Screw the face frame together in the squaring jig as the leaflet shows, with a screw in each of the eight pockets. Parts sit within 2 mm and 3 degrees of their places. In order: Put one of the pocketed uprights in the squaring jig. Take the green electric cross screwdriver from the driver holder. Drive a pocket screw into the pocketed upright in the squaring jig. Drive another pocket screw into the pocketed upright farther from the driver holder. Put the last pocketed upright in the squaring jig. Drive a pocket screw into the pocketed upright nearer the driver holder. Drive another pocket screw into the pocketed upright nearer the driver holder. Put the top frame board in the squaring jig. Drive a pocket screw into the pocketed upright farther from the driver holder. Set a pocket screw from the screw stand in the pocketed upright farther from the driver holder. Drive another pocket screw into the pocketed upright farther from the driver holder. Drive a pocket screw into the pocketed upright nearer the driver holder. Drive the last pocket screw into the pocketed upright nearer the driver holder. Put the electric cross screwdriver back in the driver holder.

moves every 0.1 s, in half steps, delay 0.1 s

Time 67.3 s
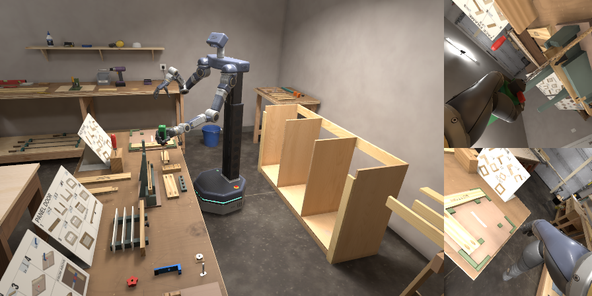C525 R371656831500600500414500449096t515488623i521606624m504606625r487607622l472604602e408652905 L405676638496499400600495496000t517465620i521450622m505457620r488452619l472437609e481667749

L500506500
L501506502
hold
hold
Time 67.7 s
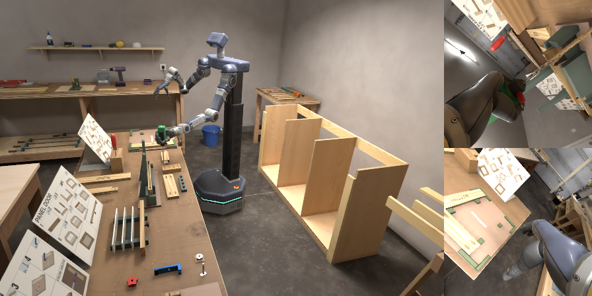C525 R371656831500600500414500449096t515488623i521606624m504606625r487607622l472604602e408652905 L405676638496499400600494496000t517465620i521450622m505457620r488452619l472437609e480666748

L503500501
L503494501
L503482501
L503468501
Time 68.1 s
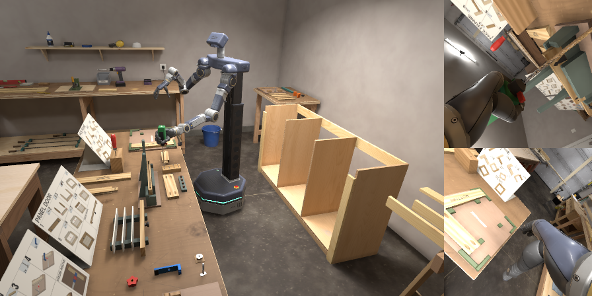C525 R371656831500600500414500449096t515488623i521606624m504606625r487607622l472604602e408652905 L405676638496499400600494496000t517465620i521450622m505457620r488452619l472437609e481666748

L504458502499500503500l500501500
L504456502
L504458502
L503464501
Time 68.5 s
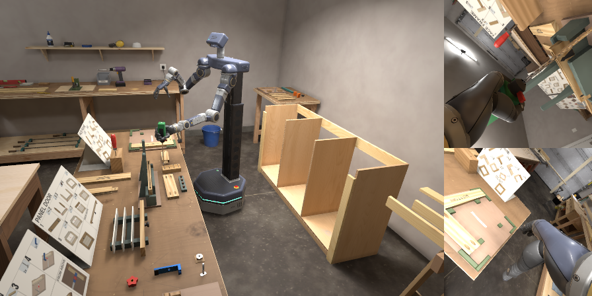C525 R371656831500600500414500449096t515488623i521606624m504606625r487607622l472604602e408652905 L405669638496499400600495497000t517465620i521450622m505457620r488452619l472437609e482667747

L503474501
L503482501
L501488502
hold
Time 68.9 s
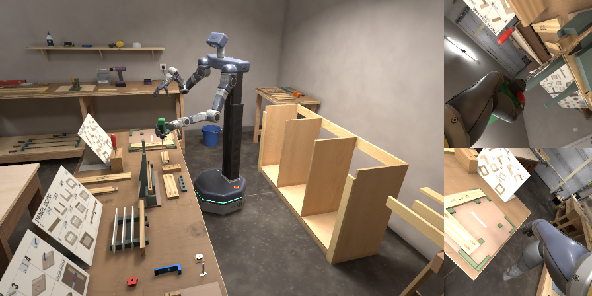C525 R371656831500600500414500449096t515488623i521606624m504606625r487607622l472604602e408652905 L405664638496499400600495497000t517465620i521450622m505457620r488452619l472437609e484666746

hold
hold
L495498515499502498500
L490498532497506495500
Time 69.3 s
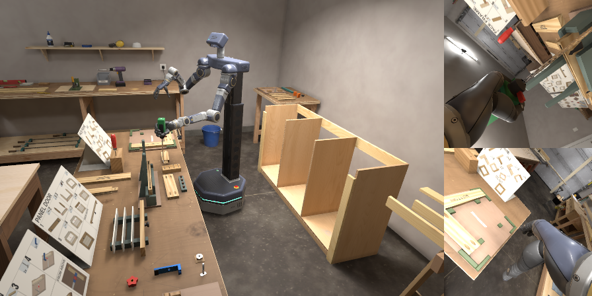C525 R371656831500600500414500449096t515488623i521606624m504606625r487607622l472604602e408652905 L405663638496498400600495496000t517465620i521450622m505457620r488452619l472437609e484666746

L478498559492510491500
L470498580487514487500
L463500594486516485500i498515493l502501500
L465500598488516484500
